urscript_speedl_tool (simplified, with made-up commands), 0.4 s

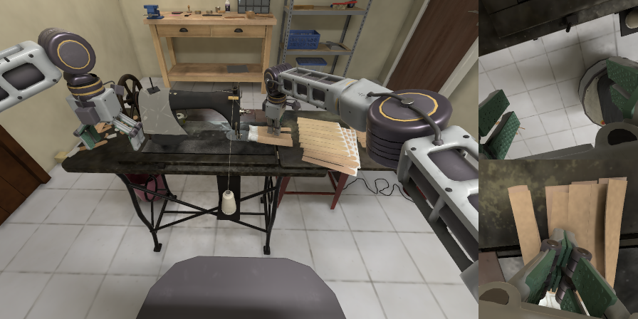R 143 472 680, 7 99 13, -45 15 -88, 0. L -333 341 425, 0 100 0, 100 0 -2, 112. Camera 1254, 0 68 73, 100 0 0

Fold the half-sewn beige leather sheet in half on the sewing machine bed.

right: speedl(in_tool([-0.034, 0.016, -0.002, 0.00, 0.00, 0.00]), a=5)
right: rq_move(255)
left: speedl(in_tool([0.000, 0.000, 0.000, 0.00, 0.00, 0.00]), a=5)
left: rq_move(0)
